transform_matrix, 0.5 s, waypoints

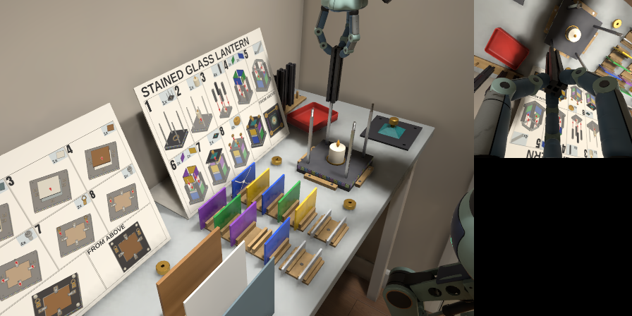R 371 -111 1060, 0 3 -100, 20 98 3, 16, tips 0 -13 145, 17 8 145, -16 8 145. Base. Camera 158 774 1396, 39 -71 -58, -89 -46 -3
matrix: -0.980 0.201 -0.003 0.371 0.201 0.979 0.030 -0.111 0.009 0.029 -1.000 1.060; gripper: 0.016; thumb: 0.000 -0.013 0.145; index: 0.017 0.008 0.145; middle: -0.016 0.008 0.145
base: 0.000 0.000 0.000

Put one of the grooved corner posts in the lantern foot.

matrix: -0.980 0.201 -0.002 0.370 0.201 0.979 0.036 -0.111 0.009 0.035 -0.999 0.978; gripper: 0.001; thumb: 0.000 -0.003 0.140; index: -0.001 0.000 0.135; middle: 0.002 -0.001 0.136
